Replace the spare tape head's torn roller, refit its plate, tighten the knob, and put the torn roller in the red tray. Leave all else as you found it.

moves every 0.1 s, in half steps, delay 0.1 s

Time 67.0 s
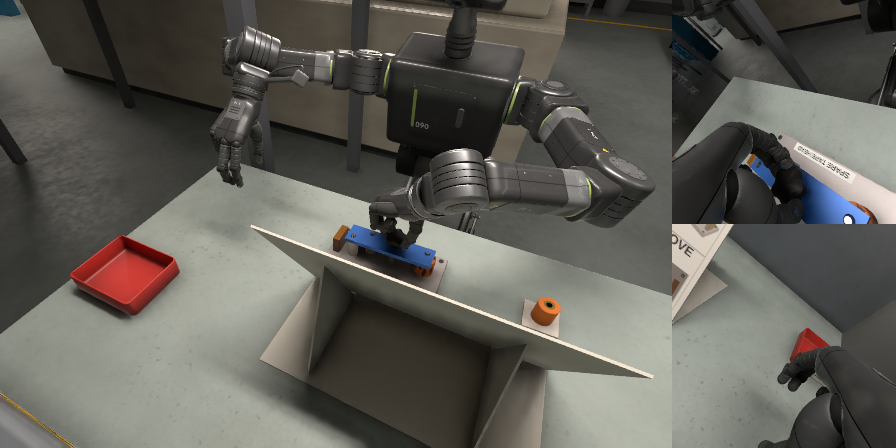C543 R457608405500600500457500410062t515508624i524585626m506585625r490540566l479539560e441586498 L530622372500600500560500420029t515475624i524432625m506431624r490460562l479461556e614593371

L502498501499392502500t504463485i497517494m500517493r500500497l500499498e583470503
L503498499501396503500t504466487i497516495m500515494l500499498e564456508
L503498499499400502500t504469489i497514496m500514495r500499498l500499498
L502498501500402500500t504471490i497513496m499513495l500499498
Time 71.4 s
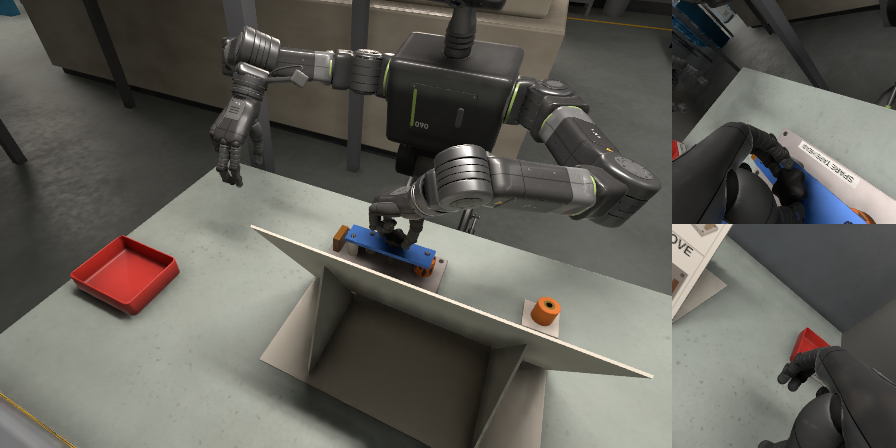C543 R457608405500600500457500410062t515508624i524585626m506585625r490540566l479539560e441585498 L530622372501600500571499430032t514477624i524429625m506430625r490460566l479461559e618592370

L501496503499396502500t506464485r500500497e564450508
L500496504499400502500t507462484i497523493m500519493r500500497l501499497
L501494503499402502500
L501496503501406503500r500500497l500500498
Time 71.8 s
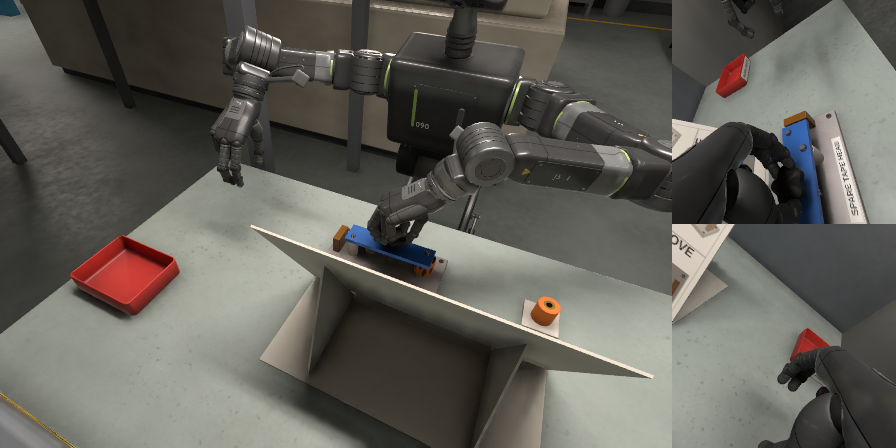C543 R458608405500600500457500410062t515508624i524585626m506585625r490540566l479539560e441586498 L531622372501600500600499504028t513474624i525431625m506432624r490460561l479461555e632581372

L501496503499404502500t507464485i496520494m499516494l500500498e481440511
L501496503500402500500t507466487i496518495m499515495r500499497
L501496503500394500500t507469489i497517495m499514495l500499498e436442511
L499496502500386500500t507471490m500513495r499499498
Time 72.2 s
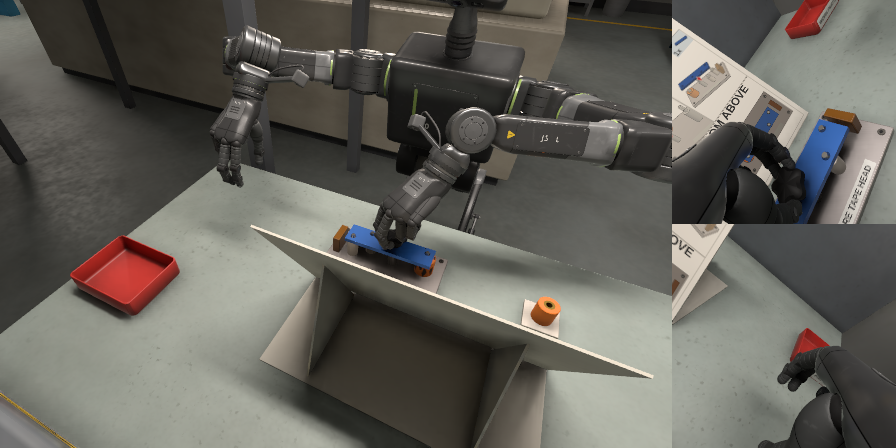C543 R458608405500600500457500410062t515508624i524585626m506585625r490540566l479539560e441585498 L531622372500600501574500567028t514475624i524430626m506432625r491459558l479460553e626570374

L499496502498384499500t506472490i498516495m500512495r499499498l500499499e392456521
L499496502499382497500t506473491m500511496l500499499
L499496502499380497500t506474491i497515495r500499499
L499496502499382497500i497515496r500499499e391478537
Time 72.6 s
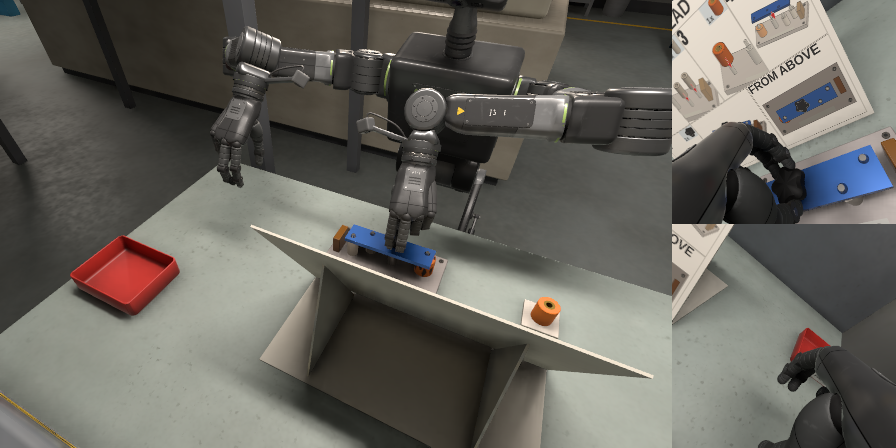C543 R458608405500600500457500410062t515508624i524585626m506585625r490540566l479539560e441586497 L531622373499600501512499599029t514475624i525431625m505432624r490458556l479459551e610565377

L500496500499382497500e398462551
L500496500498380499500t507470489i498516495m500512495
L500496500498382499500t507468488i498518494m500513495r500499500
L501496498500392500500t505477493i498513497m500510497e437520524
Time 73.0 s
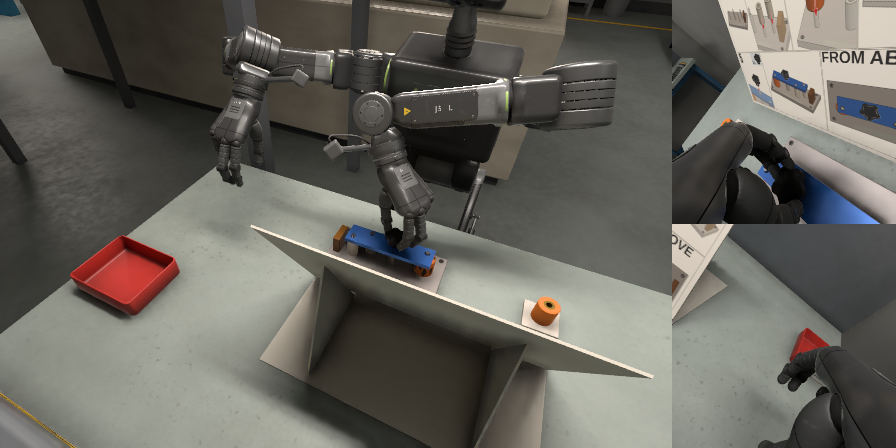C543 R457608406500600500457500410062t515508624i524585626m506585625r490540566l479539560e441585498 L530622373500600500434500575029t514475624i524431625m505432624r490458556l478459551e591560385

L503496499500432500500t501493499i499504499m500503499r499500500
L502496501500482500500t500501500i499499500m500499500r500501500
L502496501500544500500t501502500i500498500m500499500e511464512
L502496501500592500500t501502500i500498500m500498500e538442510
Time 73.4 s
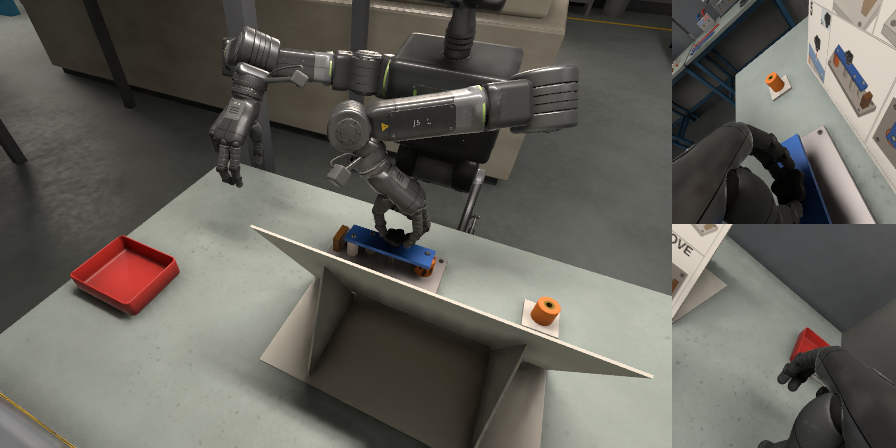C543 R457608405500600500457500410062t515508624i524585626m506585625r490540566l479539560e441586497 L530622373500600499406500535031t513476624i524430625m505431625r490457556l478459551e583563388

L503496502501614498500t501502500i500498500
L503498502501618498500t500507500i500494500m501494500r500500502l500501501
L503498499500618500500t500506500i500496500r500500504l500501503
L503498499502618501500t501503500m501497500r500501503l501502506
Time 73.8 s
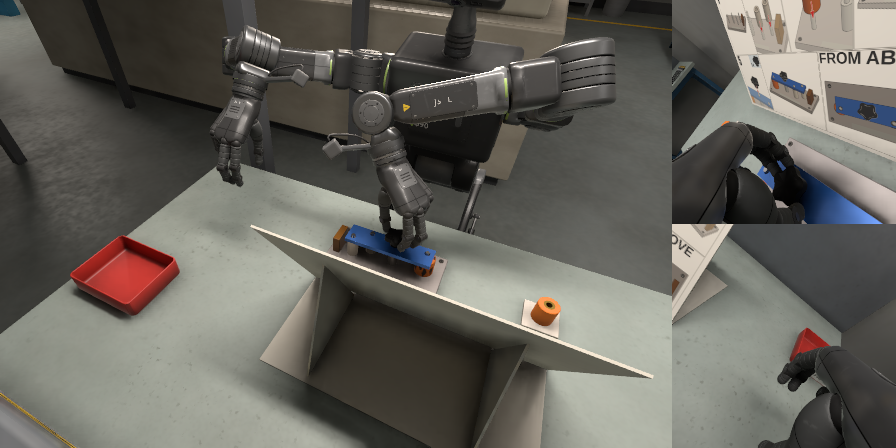C543 R457608406500600500457500410062t515508624i524585626m506585625r490540566l479539560e441585498 L530622373500600500453500588038t514480624i524426626m505427625r490458556l478459551e594554387

L503498502502618501500r500502506
L503498502500618500500m501500500r500501505l500500503e609522470
L503496502499616502500r500500504l500500503
L503498502502610501500r500500502l500500502
